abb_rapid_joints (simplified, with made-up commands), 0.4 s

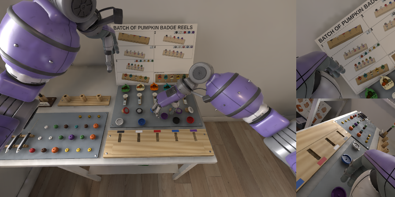R joints 74 35 -49 96 84 -79 -54, 467 -74 32, 0 0 -100, -14 99 0, 40, tips 15 19 124, 24 74 125, 6 75 125, -10 40 67. L joints 90 28 -37 109 39 -109 44, 563 125 236, -1 0 -100, -100 0 1, 96, tips 15 12 123, 21 -106 124, 4 -106 125, -13 -107 122. Torso joints 388. Base. Head 0 50. Camera 177 0 477, 64 0 -77, 0 -100 0
T_ROB_R: MoveAbsJ [73.7,35.3,-49.3,96.3,84.3,-79.5,-53.7], v10, fine, tool0;
T_ROB_R: g_MoveTo 40.3;
T_ROB_R: Set_thumb [15.0,19.4,123.9];
T_ROB_R: Set_index [23.8,74.5,125.1];
T_ROB_R: Set_middle [6.0,74.9,125.0];
T_ROB_R: Set_ring [-9.9,40.2,66.6];
T_ROB_L: MoveAbsJ [90.4,27.9,-37.3,109.2,38.6,-109.2,44.4], v10, fine, tool0;
T_ROB_L: g_MoveTo 96.0;
T_ROB_L: Set_thumb [15.1,12.0,123.1];
T_ROB_L: Set_index [21.1,-105.7,124.2];
T_ROB_L: Set_middle [4.0,-106.2,125.3];
T_ROB_L: Set_ring [-12.5,-106.9,121.6];
Set_torso [387.8];
Set_base [0.0,0.0,0.0];
Set_head [0.0,50.0];

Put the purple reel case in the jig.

T_ROB_R: MoveAbsJ [72.3,35.3,-49.6,95.8,83.0,-77.8,-54.6], v40, fine, tool0;
T_ROB_R: g_MoveTo 40.5;
T_ROB_R: Set_thumb [15.1,19.1,124.0];
T_ROB_R: Set_index [23.8,74.6,125.1];
T_ROB_R: Set_middle [6.0,75.0,124.9];
T_ROB_R: Set_ring [-9.9,40.2,66.7];
Set_base [0.0,-0.1,0.0];
